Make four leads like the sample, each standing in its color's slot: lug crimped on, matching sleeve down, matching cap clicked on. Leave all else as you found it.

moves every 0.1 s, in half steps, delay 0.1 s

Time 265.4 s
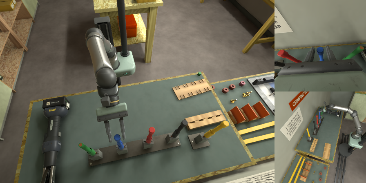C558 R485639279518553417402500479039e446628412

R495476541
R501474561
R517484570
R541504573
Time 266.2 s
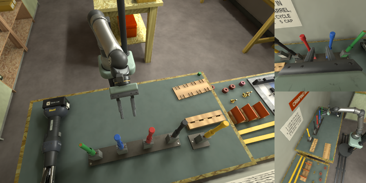C558 R501641307518553417402500479039e450614436

R575538562
R574538564
R573536566
R573534566
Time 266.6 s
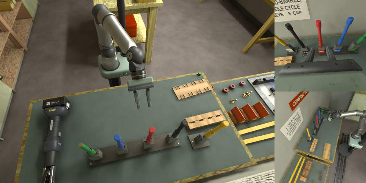C558 R515649319518553417402500479039e455612444

R573534566
R575534567
R572534567
R573534566
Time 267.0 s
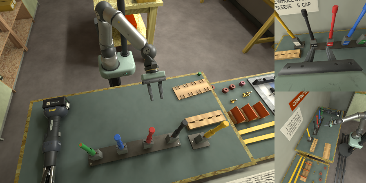C558 R534657336518553417402500479039e459612447

R573536566
R575538567
R576538565e528510488
R574536564e532512484
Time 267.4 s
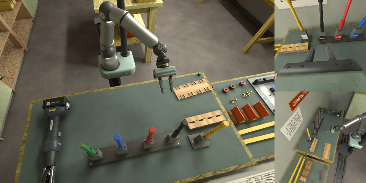C558 R548664350518553417402500479039e465613447

R572536563
R574536564
R576536565500500500500
R574538564
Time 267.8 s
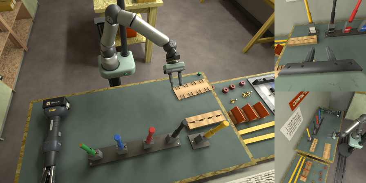C558 R567674366518553417402500479039e475617444

R574538564
R574536564
R574536564
R573536566
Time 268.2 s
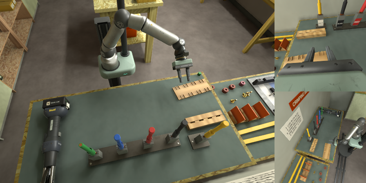C558 R581681379518553417402500479039e488623443

R573536566
R576536565
R576536565
R573536566
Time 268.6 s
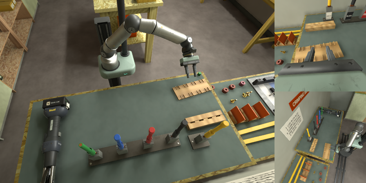C558 R598689393518553417402500479039e503632445

R571534565
R570534562e565560519
R566532557e560560521
R551526544
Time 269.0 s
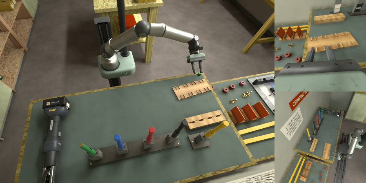C558 R615697409518553417402500479039e517645450

R534516529
R517508515
hold
hold
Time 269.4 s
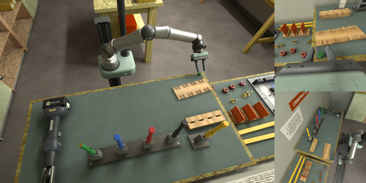C558 R620700413518553417402500479039e522650453

hold
hold
R500514500
R498528499
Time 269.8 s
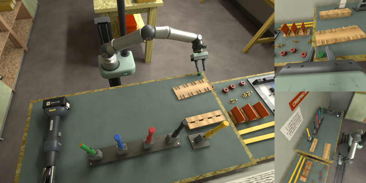C558 R620701413518553417402500479039e522650453

R498534499
R500530500
R503522499
R500514500
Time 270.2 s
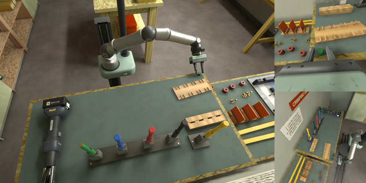C558 R620707413518553417402500479039e523652452

hold
R500500500
R500500500500500500494
hold
R500500500
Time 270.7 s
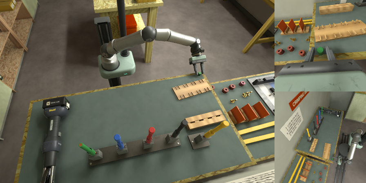C558 R620708413518553417402500479033e523652452

R501500498500500500494
hold
R500500500500500500494
hold
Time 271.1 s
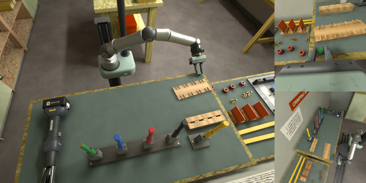C558 R620708413518553417402500479023e523652452

R500500500500500500494
hold
hold
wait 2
R497476498
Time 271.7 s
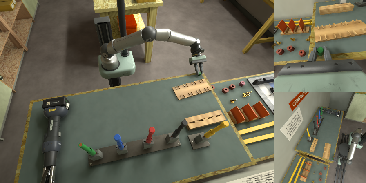C558 R620708413518553417402500479022e523652452

R491450492
R469438477
R450440459500502500500
R433448445e439440469
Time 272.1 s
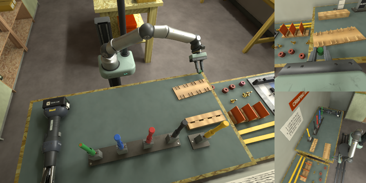C558 R612694406518553417402500479022e515643450

R425462438
R421470433500502500500
R420472435
R420470435
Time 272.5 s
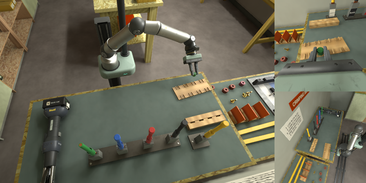C558 R596688393517553417402501480022e500630445

R420468435502502501500
R422466436501504503500
R423464437
R423462437500502500500
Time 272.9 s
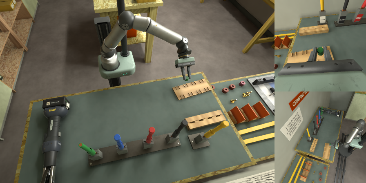C558 R579681379515553417402499482022e485621444

R423460437
R423462437500502500500
R423462437
R423462437500502500500
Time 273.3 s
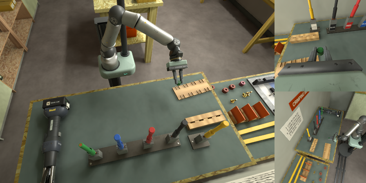C558 R559671363514553416401500483022e472615446

R422464436
R422464436500502500500
R422466436
R422468436500502500500
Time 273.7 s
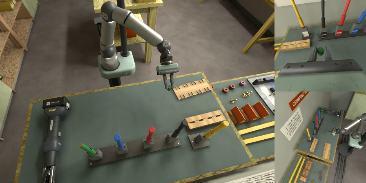C558 R544664350514553416401500484022e463612449

R422468436
R420468435500502500500
R420468435
R423468434498502499500
